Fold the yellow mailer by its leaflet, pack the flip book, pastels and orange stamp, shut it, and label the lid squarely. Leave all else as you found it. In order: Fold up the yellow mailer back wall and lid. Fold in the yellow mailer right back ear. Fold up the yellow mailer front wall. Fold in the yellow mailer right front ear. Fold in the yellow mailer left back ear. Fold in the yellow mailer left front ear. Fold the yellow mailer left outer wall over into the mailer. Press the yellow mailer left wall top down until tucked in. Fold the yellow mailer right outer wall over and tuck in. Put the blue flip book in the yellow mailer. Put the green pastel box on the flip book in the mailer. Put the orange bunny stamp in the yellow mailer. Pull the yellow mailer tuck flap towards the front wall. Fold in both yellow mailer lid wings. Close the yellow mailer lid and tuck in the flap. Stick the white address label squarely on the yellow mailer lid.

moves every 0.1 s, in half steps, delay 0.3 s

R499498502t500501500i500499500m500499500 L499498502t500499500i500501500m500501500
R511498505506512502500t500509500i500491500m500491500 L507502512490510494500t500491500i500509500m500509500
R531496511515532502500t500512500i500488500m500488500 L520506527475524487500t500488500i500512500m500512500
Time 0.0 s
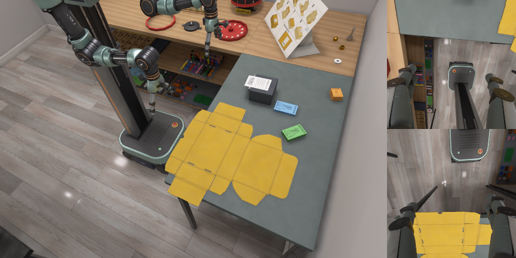C554 R445700434500600500543500590126t500425646i512574647m488574647e375652469 L507688512500600500457500409126t500575645i512426647m488426647e437646546

R542494515522544502500t500511500i500489500m500489500 L530510538466534483500t500489500i500511500m500511500
R548492519525546502500t500508499i500490499m500490499 L535510542462538481500t500492500i500511500m500511500
R549494517527546503500t500507500i500489500m500489500 L532510542461538480500t500493500i500511500m500511500
R545494515524546503500t500506500i500489500m500489500 L530508538462538481500t500494500i500511500m500511500
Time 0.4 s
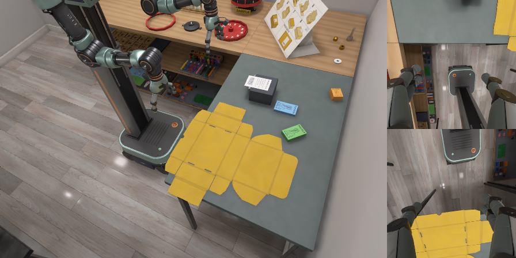C554 R450700435499600507556494583112t500435646i512564647m488564647e378652467 L510689515506599489447493415112t500565646i512436647m488436647e436648552

R545494515524548503500t500506500i500488500m500488500 L530510538462538481500t500494500i500511500m500511500
R544494514525546502500t500507500i500489500m500489500 L531510537462536481500t500494500i500511500m500511500
R544496514525546502500t500508500i500489500m500489500 L532510539462536481500t500493500i500511500m500511500
R544496516525546502500t500508500i500488500m500488500 L533510538462538481500t500492500i500511500m500511500
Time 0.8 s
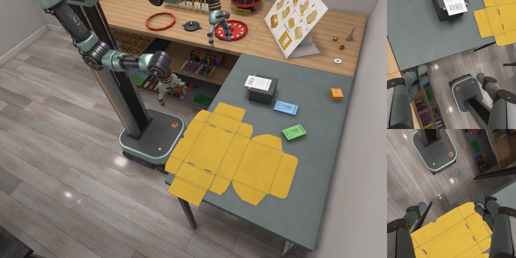C554 R461699440502597526581483556091t500443646i512551647m488551647e386650459 L518691523512591459423482438091t500557646i512449647m488449647e439649579

R544496516524546503500t500509500i500495500m500495500 L534512536462538481500t500491500i500510500m500510500
R544494514524548503500t500509500i500495500m500495500 L534510536461536480500t500491500i500505500m500505500
R544496514525548502500t500509500i500496500m500496500 L524506525472526484500t500491500i500504500m500504500
R542496515525546502500t500510500 L508500510487512491500t500491500
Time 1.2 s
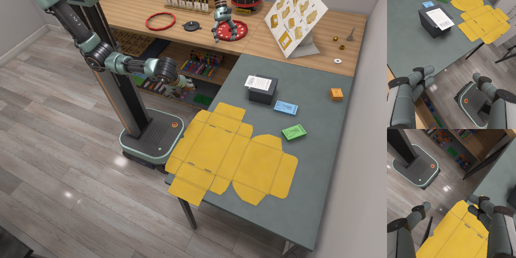C554 R471698444512590541595478521069t500452646i512538647m488538647e391648453 L525694531509574433407481467070t500549646i512461647m488461647e445643597

R542494515525546502500t500506499i500494499m500494499 Lt500498499i500504499m500504499
R541494517525546502500t500503500i500499500m500499500 L494496498t500490498i500510498m500510498
R541494517525548502500t500505499i500496499m500496499 Lt500497500i500502500m500502500
R543496518524548503500t500501500i500501500m500501500 Lt500491499i500504500m500504500
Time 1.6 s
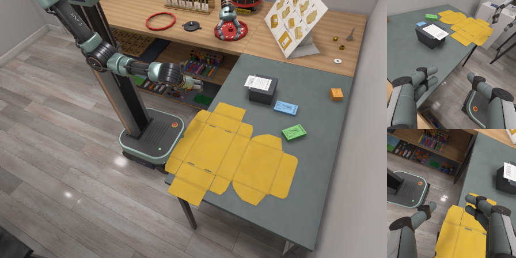C554 R481697447525583551597481483053t500463646i512534647m488534647e394647451 L530695536504561421402486485055t500538646i512466647m488466647e452640599

R543496518524548503500 Lt500501501i500495501m500495501
R543496518524546503500
R543496518525546502500
R541496517525546502500i500501500m500501500
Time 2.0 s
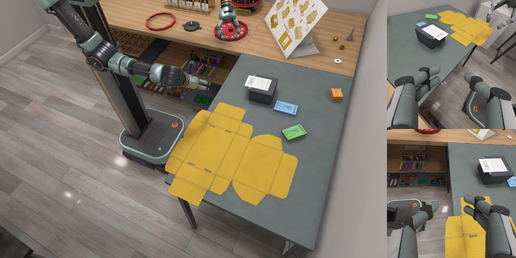C554 R492696451542574553584490447047t500467645i512531646m488531646e395647453 L529695536504561421402486485043t500531645i512471646m488471646e452640599

R543494518525546502500
R543492518524548503500
R532494513518536502500
R513498506
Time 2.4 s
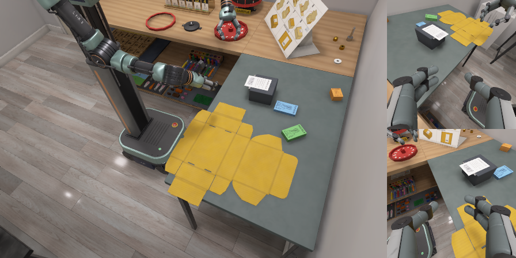C554 R502695455558566549562504421049t500466645i512532646m488532646e395648457 L530695535504561421402486485050t500534646i512467647m488467647e452640599

hold
R497498498500500500500
hold
hold
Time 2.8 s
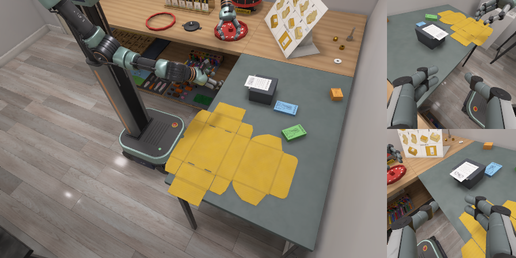C554 R508695457566562543544514411050t500466645i512533646m488533646e396647462 L530695536504561421402486485050t500534646i512467647m488467647e452640599

hold
hold
R496496500 L496496500
hold
L496496500
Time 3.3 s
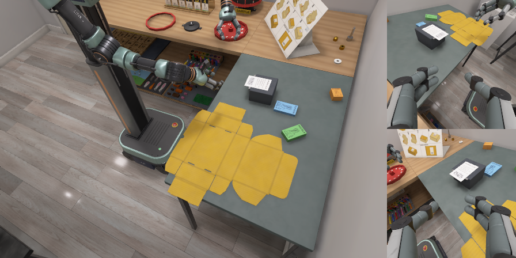C554 R508695457566562543544514411050t500466645i512533646m488533646e396647462 L530695535504561421402486485050t500534646i512467647m488467647e452640599

R496498500
hold
hold
B502495500
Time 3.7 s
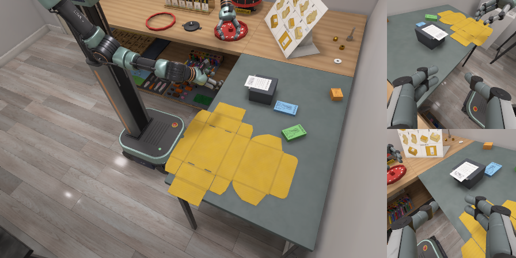C554 R508694457566562543544514411050t500466645i512533646m488533646e396647462 L529694536504561421402486485050t500534646i512467647m488467647e451640599

B506488500
B511479500
B516471500
B520464500
B522458501
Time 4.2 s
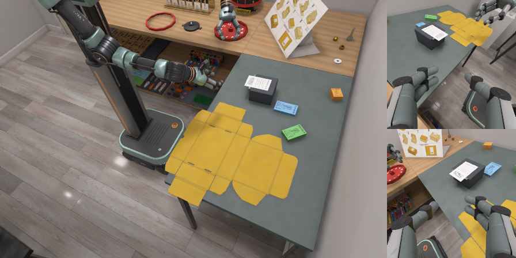C554 R508694456566562542544513411050t500466645i512533646m488533646e396648460 L529695534504561421402486485050t500534646i512467647m488467647e451640597

B525452501
B528447501
B530444500
B532441500
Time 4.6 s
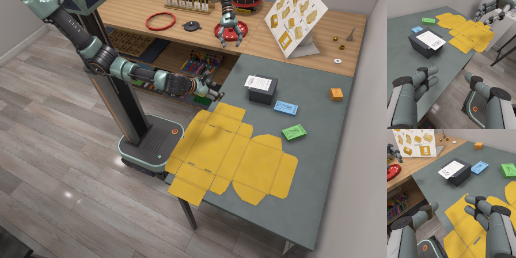C554 R509695438566562543544514411050t500466645i512533646m488533646e397647443 L530694516504561421402486485050t500534646i512467647m488467647e452640580

B533438500
B532438500
B532438500
B532440501
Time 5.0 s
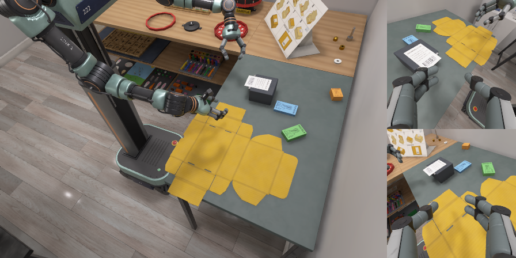C554 R510694412566562543545514411050t500466645i512533646m488533646e398648416 L531694490504561421402486484050t500534646i512467647m488467647e454640553

B531443501
B528448500
B525453500
B523457500
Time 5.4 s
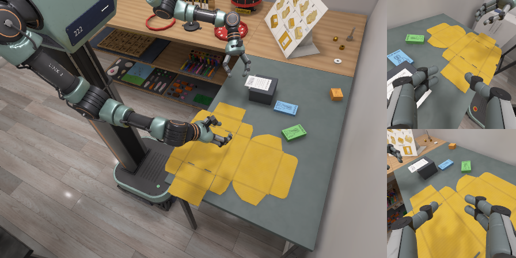C554 R511694381566562543545514412050t500466645i512533646m488533646e400648386 L533694459504561421402486484050t500534646i512467647m488467647e455640523

B520463501
B515471501
B511478500
B507486500
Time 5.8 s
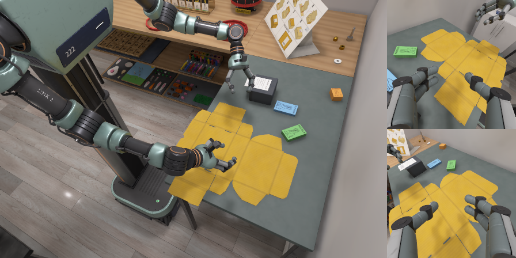C554 R513694357566562543545514412050t500466645i512533646m488533646e401648362 L534694435504561421402486484050t500534646i512467647m488467647e456640499

hold
hold
hold
hold
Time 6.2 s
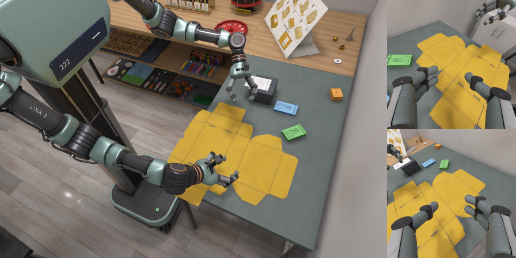C554 R513695345566562543545514412050t500466645i512533646m488533646e401648350 L535694423504562421402486484050t500534646i512467647m488467647e456640488

hold
hold
hold
hold
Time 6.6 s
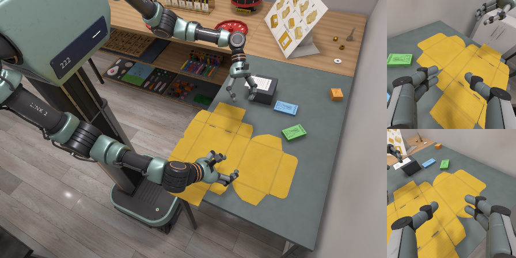C554 R513694347566562543545513412050t500466645i512533646m488533646e402648351 L535694425504561421402486484050t500534646i512467647m488467647e456640488

hold
hold
hold
R498506499e504506498 L497504498e502506497
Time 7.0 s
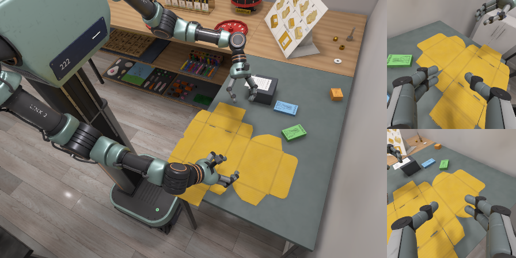C554 R514694346566562543545514412050t500466645i512533646m488533646e402648350 L535694424504561421402486484050t500534646i512467647m488467647e457640487

R497518498e504518498 L497516498e502520497
R497532498e501532498 L498532499e502534497
R498542499e502540497 L498542499e503542495
R498550499e504542498 L498548499e503544492
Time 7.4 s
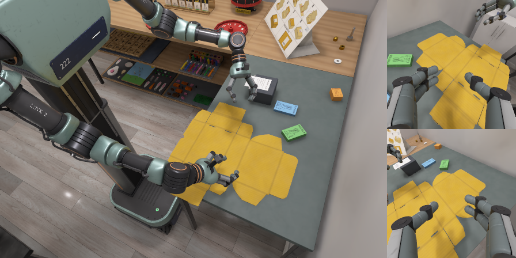C554 R514695346566562543545514412050t500466645i512533646m488533646e402648350 L535695425504561421402486484050t500534646i512467647m488467647e456640487

R498548499e502542497 L498548499e502544494
R498540499e501540498 L498540499e502542497
R496538500e501542498 L496538500e501542498
R496538500e501540498 L496538500e501540498
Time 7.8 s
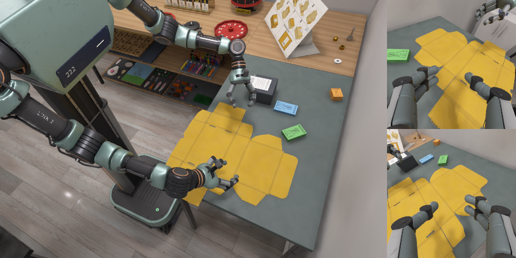C554 R514705346566562543545514412050t500466645i512533646m488533646e402656350 L535704424504561421402486484050t500534646i512467647m488467647e457648487

R497538501e503540499 L497538501e501540498
R498538499e503540499 L498538499e502542497
R498536499e503540499 L498536499e501540498
R498536499e501540498 L497534498e501540498
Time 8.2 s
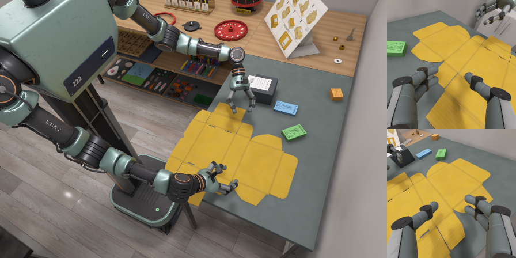C554 R513714346566562543545514412050t500466645i512533646m488533646e402665350 L535714424504561421402486484050t500534646i512467647m488467647e457657487

R498528499e502540501 L498526499e501538503
R497514501e502528501 L497514501e501526503
hold
hold
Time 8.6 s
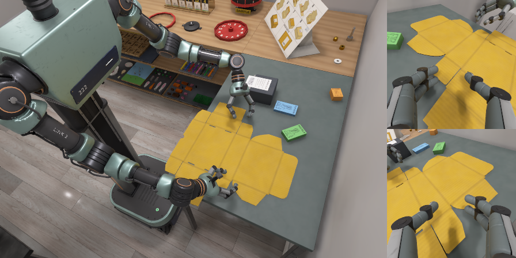C554 R514722346566562543545514412050t500466645i512533646m488533646e402674350 L535722424504561421402486484050t500534646i512467647m488467647e457666487

hold
hold
R497500498 L498500499
R492510502 L492510505
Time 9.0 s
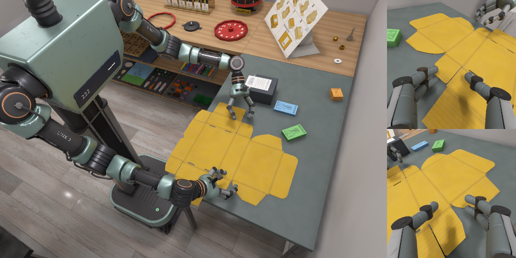C554 R514724346566562543545514412050t500466645i512533646m488533646e402678350 L535724425504561421402486484050t500534646i512467647m488467647e457669488

R486522507 L487522509
R488528507 L490528505
R496526502 L494526501
R498518499 L498516499
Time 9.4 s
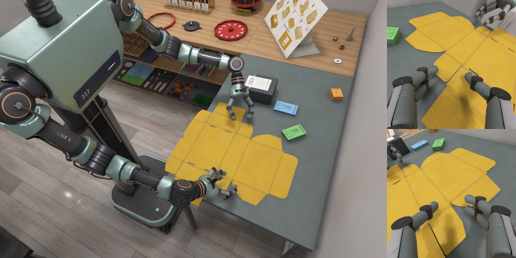C554 R513726346566562543545514412050t500466645i512533646m488533646e401678351 L534726425504561421402486484050t500534646i512467647m488467647e456670487

hold
hold
R498502511m500502501 L489504495
R499502521 L479502492
